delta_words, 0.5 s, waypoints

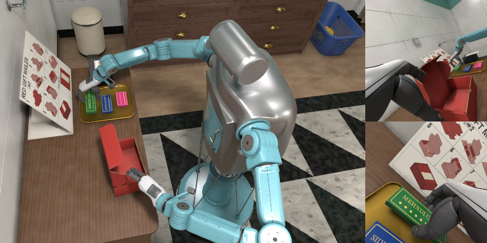R -340 1188 1040, -2 100 -1, -98 -2 -21, 43, tips 15 14 124, 21 72 126, 4 73 125. L -50 1064 556, -29 78 55, 75 54 -37, 96, tips 15 12 123, 22 -106 124, 4 -106 125. Base. Camera 1234, 7 78 62, 100 -8 0

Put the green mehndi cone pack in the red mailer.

R right 9 up 14 near 6 ccw 1 close 15t501512499i500492499m500494499 L right 0 tipaway 0t500499500i500500500m500500500 B500500500
